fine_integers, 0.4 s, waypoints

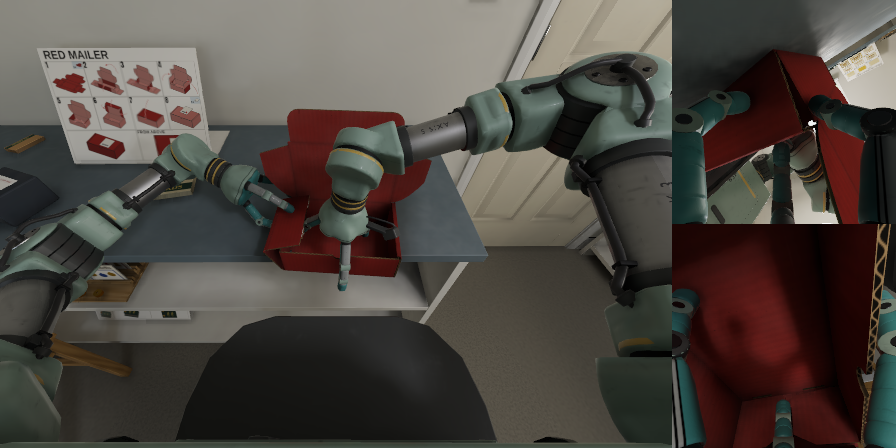R 424 1 821, 4 13 -99, -62 78 7, 142, tips 0 -84 146, 71 41 147, -78 44 143. L 510 109 860, -26 -88 -39, 95 -31 5, 58, tips 0 33 147, 35 -22 147, -30 -21 148. Base. Head 0 49. Camera 104 2 1271, 66 0 -75, 0 -100 0
42376,72,82050,-10024,28862,1619,14210,0,-8441,14580,7093,4080,14671,-7801,4401,14326,50953,10943,86029,17751,12467,-11255,5844,0,3345,14655,3525,-2207,14704,-3029,-2059,14754,0,0,0,10,8489

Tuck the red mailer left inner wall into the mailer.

42321,742,81620,-10042,29130,1350,13610,0,-7341,14980,7092,4148,14667,-7274,4233,14598,51154,10743,86229,17627,11712,-11668,4367,0,3155,14601,2440,-1276,14527,-2567,-1663,14556,-2,-19,-1,48,8458
